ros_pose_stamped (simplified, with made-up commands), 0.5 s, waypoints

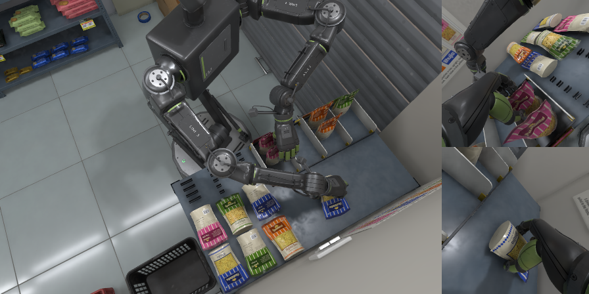R 667 -75 21, 15 -9 -98, 50 86 0, 70, tips 15 5 125, 24 89 126, 6 90 125, -10 40 66, -21 39 59. L 436 -79 107, -1 -3 -100, -77 63 -1, 46, tips 15 -16 124, 21 -77 125, 4 -77 125, -13 -77 122, -27 -79 109. Base. Camera 565 -520 1170, -27 28 -92, 79 61 -4
right_pose: {position: {x: 0.6671, y: -0.0749, z: 0.0210}, orientation: {x: 0.259, y: 0.962, z: -0.023, w: 0.085}}
right_gripper: {position: 0.0696}
right_thumb: {thumb_x: 0.0148, thumb_y: 0.0051, thumb_z: 0.1247}
right_index: {index_x: 0.0236, index_y: 0.0894, index_z: 0.1256}
right_middle: {middle_x: 0.0059, middle_y: 0.0900, middle_z: 0.1254}
right_ring: {ring_x: -0.0097, ring_y: 0.0404, ring_z: 0.0659}
right_little: {little_x: -0.0213, little_y: 0.0390, little_z: 0.0592}
left_pose: {position: {x: 0.4361, y: -0.0792, z: 0.1070}, orientation: {x: 0.427, y: -0.904, z: 0.010, w: 0.009}}
left_gripper: {position: 0.0458}
left_thumb: {thumb_x: 0.0151, thumb_y: -0.0164, thumb_z: 0.1240}
left_index: {index_x: 0.0208, index_y: -0.0771, index_z: 0.1250}
left_middle: {middle_x: 0.0041, middle_y: -0.0772, middle_z: 0.1250}
left_ring: {ring_x: -0.0127, ring_y: -0.0774, ring_z: 0.1217}
left_little: {little_x: -0.0274, little_y: -0.0792, little_z: 0.1092}
base: {forward: 0.0000, left: 0.0000, turn_left: 0.000}

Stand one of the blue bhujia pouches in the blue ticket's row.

right_pose: {position: {x: 0.6801, y: -0.0748, z: 0.0449}, orientation: {x: 0.263, y: 0.960, z: -0.023, w: 0.087}}
right_gripper: {position: 0.0615}
right_thumb: {thumb_x: 0.0148, thumb_y: 0.0102, thumb_z: 0.1247}
right_index: {index_x: 0.0237, index_y: 0.0865, index_z: 0.1256}
right_middle: {middle_x: 0.0063, middle_y: 0.0873, middle_z: 0.1254}
right_ring: {ring_x: -0.0096, ring_y: 0.0413, ring_z: 0.0609}
right_little: {little_x: -0.0205, little_y: 0.0401, little_z: 0.0553}
left_pose: {position: {x: 0.4365, y: -0.0780, z: 0.1725}, orientation: {x: 0.427, y: -0.904, z: 0.010, w: 0.009}}
left_gripper: {position: 0.0454}
left_thumb: {thumb_x: 0.0148, thumb_y: -0.0166, thumb_z: 0.1237}
left_index: {index_x: 0.0207, index_y: -0.0768, index_z: 0.1249}
left_middle: {middle_x: 0.0041, middle_y: -0.0773, middle_z: 0.1251}
left_ring: {ring_x: -0.0127, ring_y: -0.0776, ring_z: 0.1218}
left_little: {little_x: -0.0273, little_y: -0.0793, little_z: 0.1092}
base: {forward: 0.0000, left: 0.0001, turn_left: 0.000}
